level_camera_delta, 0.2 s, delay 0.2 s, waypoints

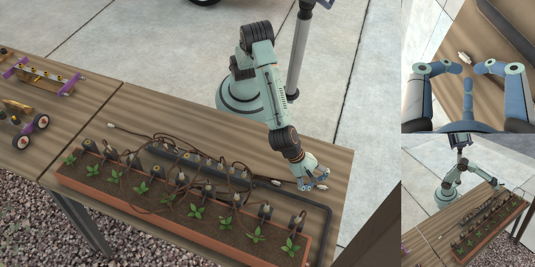R 373 1019 619, 55 82 -13, -80 57 20, 23, tips 0 -20 132, 17 10 133, -17 10 133. Base. Camera 1908, -3 77 64, 100 3 0

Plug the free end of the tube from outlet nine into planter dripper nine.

R497495500500502500499t500500500i500500500m500500499 B500500500
